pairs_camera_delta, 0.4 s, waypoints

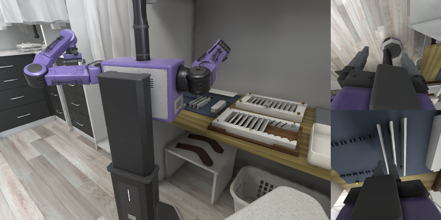R 235 -115 1360, 2 92 40, 77 24 -59, 19. L -550 -224 1132, 2 92 40, 89 -20 42, 94. Base. Camera 528, -2 -92 -40

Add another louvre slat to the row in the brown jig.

R: position x=+0 y=+34 z=+17 rotation rx=+0.3 ry=+0.2 rz=-0.5 | L: position x=+1 y=+0 z=-1 | base forward=+0 left=+0 turn_left=+0.0
